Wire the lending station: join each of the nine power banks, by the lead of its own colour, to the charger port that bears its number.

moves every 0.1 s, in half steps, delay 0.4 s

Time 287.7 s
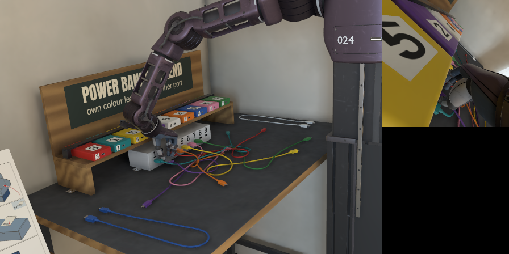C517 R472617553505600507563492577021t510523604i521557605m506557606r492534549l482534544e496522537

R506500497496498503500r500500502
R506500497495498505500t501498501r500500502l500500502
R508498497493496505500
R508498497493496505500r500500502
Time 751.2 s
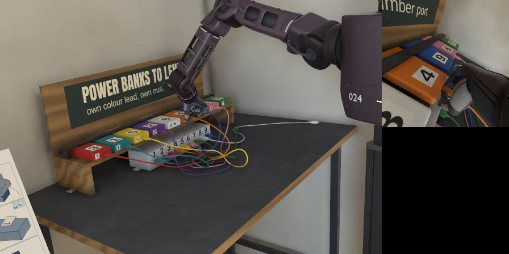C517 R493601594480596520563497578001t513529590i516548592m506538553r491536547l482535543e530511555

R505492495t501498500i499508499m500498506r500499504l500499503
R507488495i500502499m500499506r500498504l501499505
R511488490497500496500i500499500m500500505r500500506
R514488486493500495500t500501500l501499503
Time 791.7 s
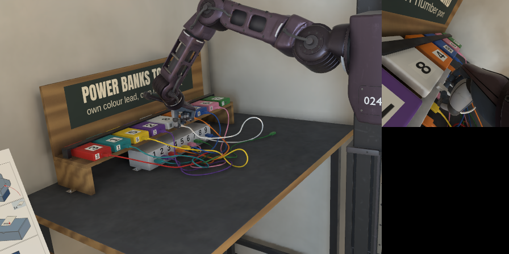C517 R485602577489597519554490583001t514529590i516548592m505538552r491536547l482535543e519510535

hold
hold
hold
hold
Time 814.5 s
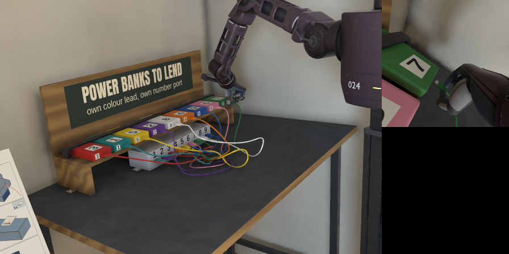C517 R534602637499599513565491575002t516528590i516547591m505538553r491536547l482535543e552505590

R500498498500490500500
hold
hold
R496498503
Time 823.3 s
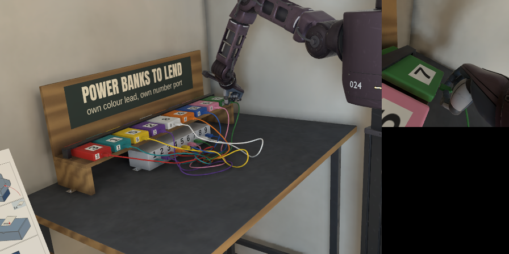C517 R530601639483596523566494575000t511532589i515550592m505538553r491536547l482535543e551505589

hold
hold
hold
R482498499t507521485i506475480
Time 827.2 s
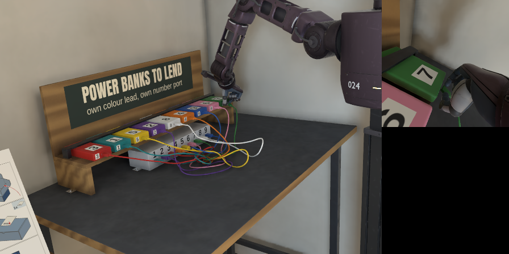C517 R529601639482596522565495576007t510527589i515555592m505538552r491536547l482535543e551504589

R506498499t502499501m500500504r500501503l501498503
Rr500500502
R505498495m500500502r500500502
R507500493l500500501
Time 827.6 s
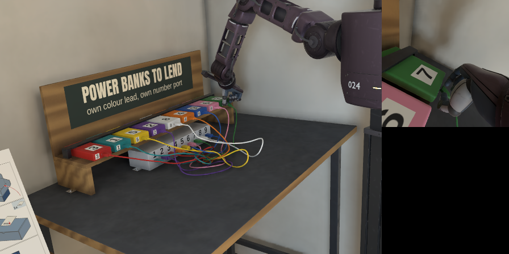C517 R530601639482596522565495576008t513525590i515555592m505536560r491534552l481534546e551504589

R511500490500498500500r500500501l500500501e509498505
R514500488498496500500e509494503
R514498488498494500500r500499501
R512498488498494500500
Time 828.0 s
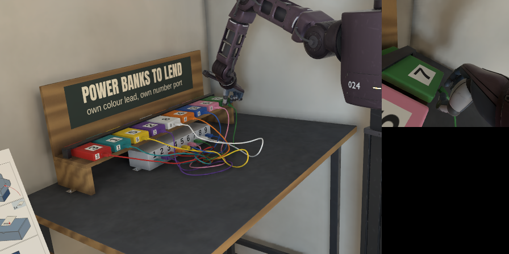C517 R531601639482596522565495575008t515525591i515554592m505536562r491535554l482532549e551504589

hold
R503500495
hold
hold
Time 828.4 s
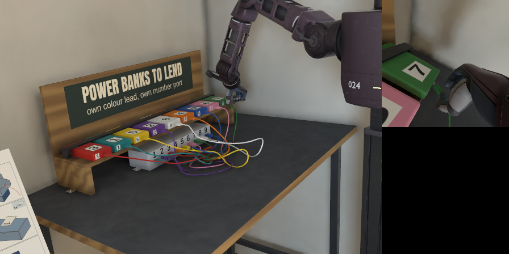C517 R533601637481596520563496578008t515525591i515554592m505536562r491534555l482532550e553502589

R499498496501504504500t500497500i500503500
R499500496503506506500
R499500494505510507500t500498500
R499502494505512509500
R499502494505510507500
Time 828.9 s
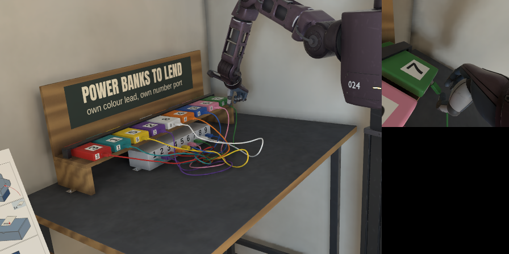C517 R534601637480596520563497577009t515524591i515555592m505536562r491534555l482532550e553502589

R499504496503508506500
R500506498
R500508498
R500510498
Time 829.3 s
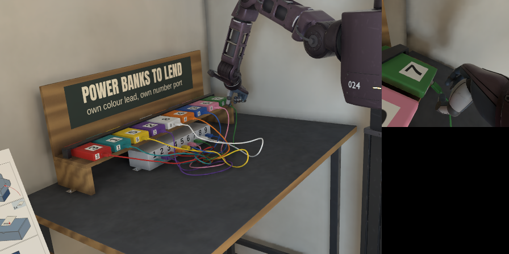C517 R533602636476594525569498572012t515522591i515557592m505536562r491534555l482532550e553503589

R500510498
hold
R500500498
hold
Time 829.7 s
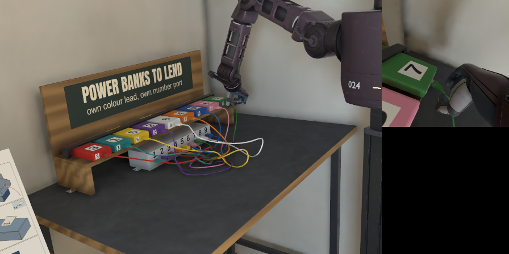C517 R533604636476593526570499571012t515522591i515557592m505536562r491534555l482532550e552504590

hold
R500500498t500505500i500494500
hold
R500500498
Ri501494500
Ri501494500
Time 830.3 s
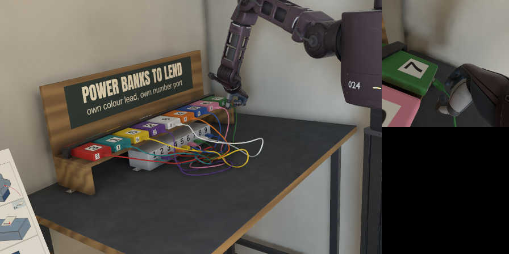C517 R533605636476593526570498571011t515523591i515556592m505536562r491534555l482532550e552505590

Rt500501500i501494500
Rt500502500i501494499
Rt500504500
Rt500502499i500499499
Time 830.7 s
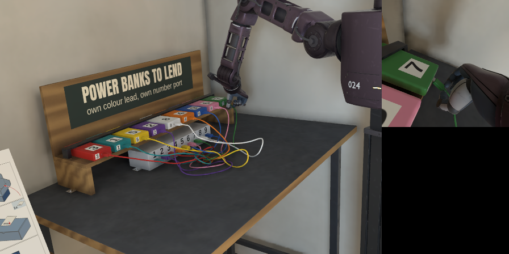C517 R533605636476593526570498571002t515527591i515549592m505536562r491534555l482532550e552505590

Rt500503498i500496498
Rt501505497i501493496m500500498r500500498l501501498
Rt501506497m500500497
Rt500504498i501495497r500500497
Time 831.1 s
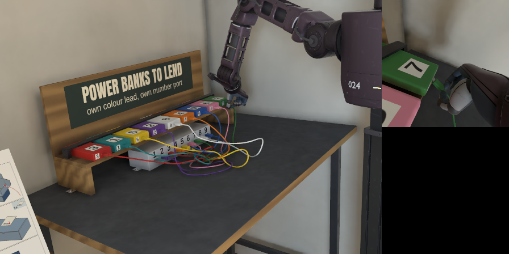C517 R533605636476593526570498571000t515529591i516545593m505536562r491534555l482532550e552505590

Rm500500497l501500498
Rm500500497r500500498l500500498
R500496498500498498500i501495497r500500498
R500494500497496496500m500500497r500500498l500500498
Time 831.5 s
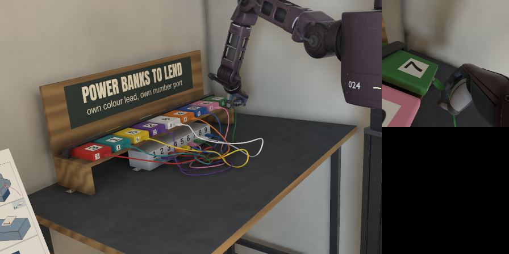C517 R533605636476593526570499571000t515530590i516544592m506536560r491534553l482533548e552505590

R500492500497496496500t501505498i501494497r500500498
R500490502495494495500t501506497i501493496m500500497r500500498l500501498
R500490502493492493500t501507497r500501498
R498488502493492493500t501508496i502491494m500501498r500501498
R498488502495492493500t501509496l500501499
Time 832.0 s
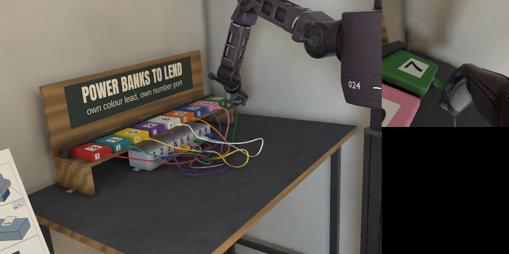C517 R533604636477594525569498572000t514530590i516544592m506537556r492534551l482533545e552505590

R496490503495494493500t502510495i503489493r500501499
R496492503495494495500i502489493r500501499l500501499
R494494503497496496500
R494496501r500501499
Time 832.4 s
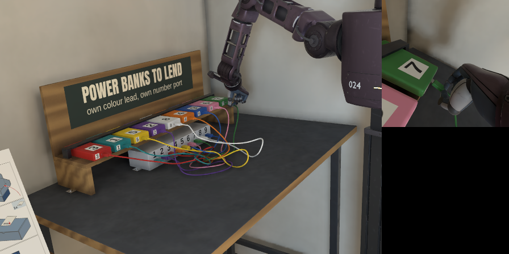C517 R534602636480596519565498576000t514530590i516544592m506537554r492535548l482534544e553503589

R494498499500498498500
hold
hold
R492498499t502511495i502488492
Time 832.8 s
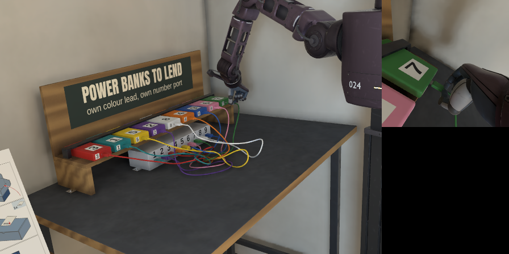C517 R535601637483597516563498578000t514531589i516544592m506538553r492535547l481535543e553502589

R490500500t503513493i503486490
R490500498
R488500498t503513493
hold
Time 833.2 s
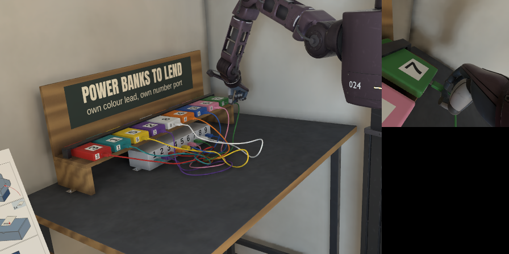C517 R535601637484597516562498578000t514531589i516544592m506538553r492536547l481535543e553502589

R490500503
R490500502
R488500500
hold
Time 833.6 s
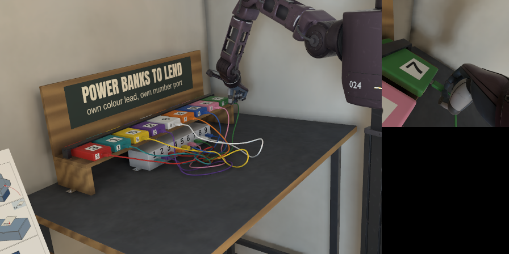C517 R534601637484597516562498578000t514532589i516544592m506538553r492536547l481535543e553502589

R488500502
hold
hold
hold
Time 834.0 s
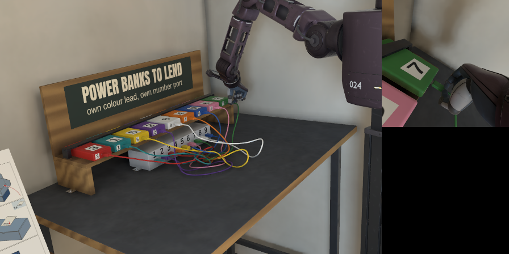C517 R534601637484597516562498578000t514532589i516544592m506538553r492536547l481535543e553502589

R488500502506500497500t503513492i504485489
R486498502511500492500t503514492
R486498500514498488500
R484498500513498490500
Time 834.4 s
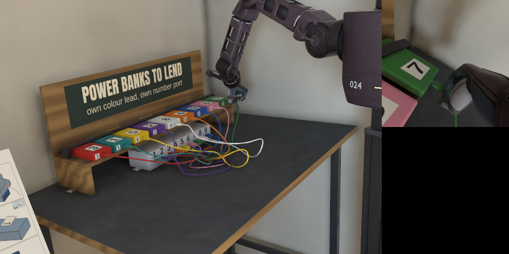C517 R534601637484597516562498578000t514532589i516544592m506538553r492536547l481535543e553502589

R486498504500498502500
R489498506489498510500
R486498504497500505500
R484500502507500495500
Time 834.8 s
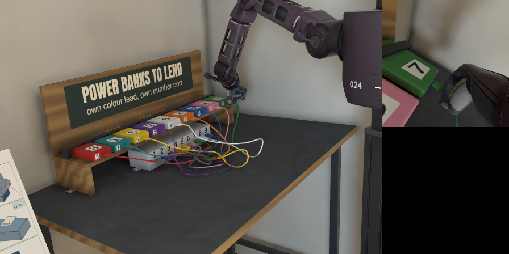C517 R534601637491597524562487577000t514532589i516544592m506538553r492536547l481535543e550505589

R484500502506498497500
R486500502496498503500
hold
R488498502
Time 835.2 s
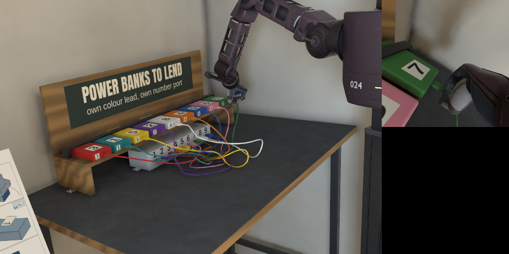C517 R533601637489597523562489577000t514532589i516544592m506538553r492536547l481535543e551504589

hold
hold
hold
hold
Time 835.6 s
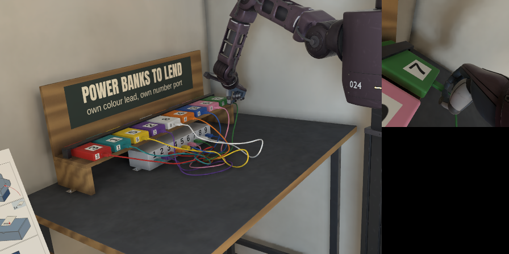C517 R533601637488597521562491578000t514532589i516544592m506538553r492536547l481535543e551504589

R486498500
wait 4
R488500500t503511493i503486490
R492498499t502504497i501496495m500500503r500498502l500500501
R494498499t501494502i499507499m500498505r500499504l500499504
R496498501t501491501i499511499m500499505r500499505l501498504
R498498500t501489502i499511500r500499504
R502498498t502490501i499508500m499501505r500500502l500500502
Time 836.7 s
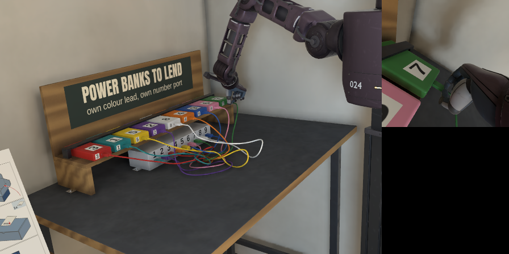C517 R533601637488597521562491578000t514532589i516544592m506538553r492536547l481535543e551504589

R505494495t500497500i499503500r500500502l500500501
R505490495t500501500i500499500m500500503r500500502l500500501
R505490493498500500500l500500501
R505490493496500501500r500500502l500500501
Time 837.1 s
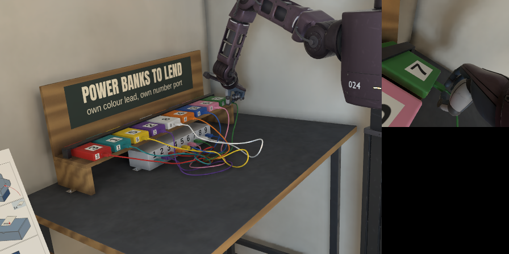C517 R532601638488597521562491578010t515524591i515555591m506536558r492534552l482533547e551503589

R509488491490500500500l500500501
R514484488486500498500r500500501
R514484488486500498500l500500501
R511488490488500498500
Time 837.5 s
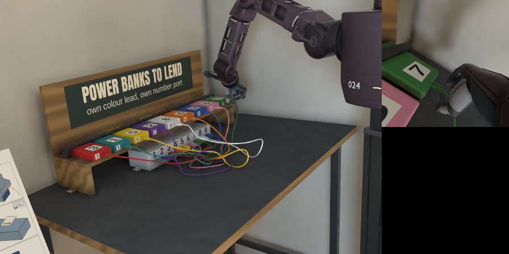C517 R533599637488597520562492578011t515523591i514556591m505536562r492534554l482534548e552501588

R505494493l501499501
hold
hold
hold
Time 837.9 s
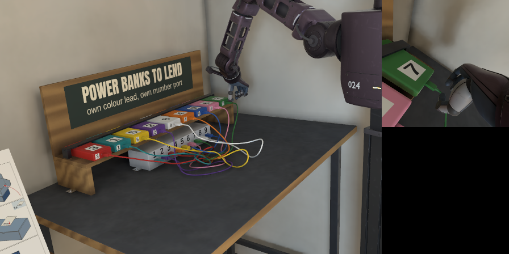C517 R536597635489599511562498579010t515523591i514556591m505536562r492534555l482533549e556497588

R511492490497500496500t499489500i499512500
R523484480495500493500t498485501i498515501
R540472468490500487500
R554466457487500484500
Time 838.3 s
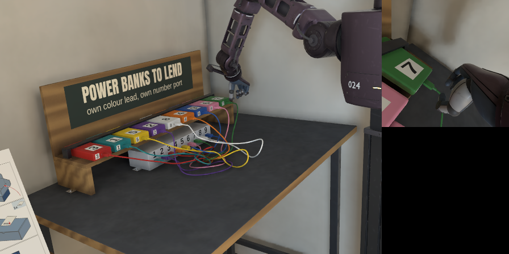C517 R536596634489599509562500579010t515523591i514556591m505536562r492534555l482533550e556497588

R567466447490500487500
R574470440
R577472437
R577474437500500498500
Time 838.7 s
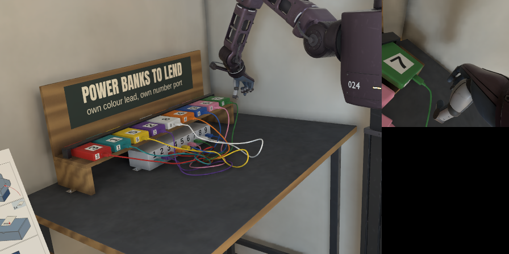C517 R544591628497600502562500579031t513509592i513570592m505536562r492534555l482533550e559490585

R572476442e530464473
R563480448
R547486460
R531490475e484486472
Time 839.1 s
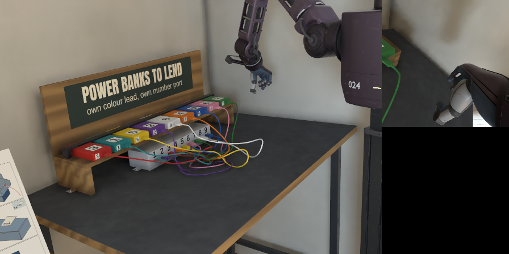C517 R561585616499600501561500579032t513509592i513570592m505536562r492534555l482533550e565480578

R514496488e468494475
R503498493e480498489
hold
hold
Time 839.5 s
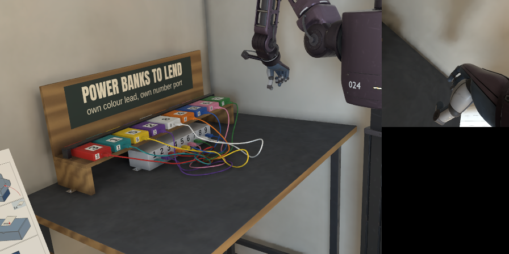C517 R571582608500600501561500579032t513509592i513570592m505536562r492534555l482533550e568474573

hold
hold
hold
hold
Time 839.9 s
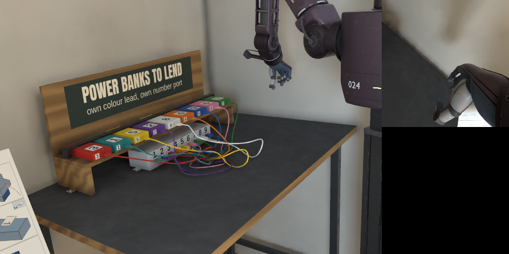C517 R572582607500600500561500579032t513509592i513570592m505536562r492534555l482533550e566474571

hold
hold
hold
hold
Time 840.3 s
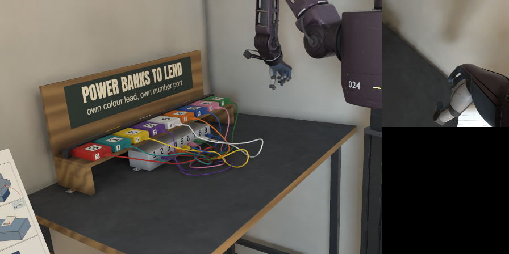C517 R572582607500600500561500579032t513509592i513570592m505536562r492534555l482533550e566474571

hold
hold
hold
hold
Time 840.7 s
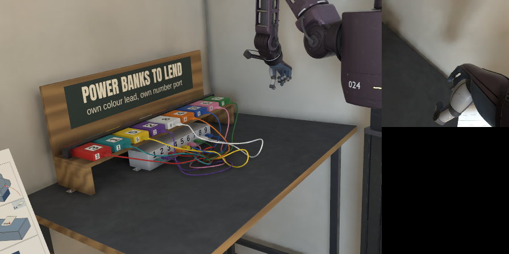C517 R572582607500600500561500579032t513509592i513570592m505536562r492534555l482533550e566474571

done
